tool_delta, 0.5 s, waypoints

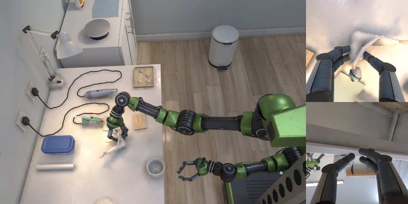R 66 1323 457, -93 28 -23, 30 24 -92, 9, tips 0 -14 145, 12 12 146, -12 12 146. L -261 1265 645, 5 94 -34, -80 -16 -58, 24, tips 0 20 145, 12 -22 146, -12 -21 146. Camera 2061, -5 82 57, 100 6 0

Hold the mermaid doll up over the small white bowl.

R475485502501499495499t500500500i500500501m500500501 L495512465487478471485t500478491i500519493m500517494
